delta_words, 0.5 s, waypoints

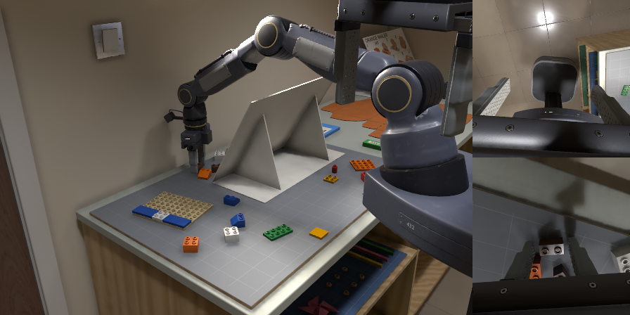R -130 549 1228, 0 100 0, 33 0 94, 46. L 144 123 403, 0 100 0, -56 0 83, 110. Base. Camera 577, -1 39 92, 100 3 0

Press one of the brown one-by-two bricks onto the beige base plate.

R right 0 tipaway 0 close 46 L left 1 tipaway 0 B500500500
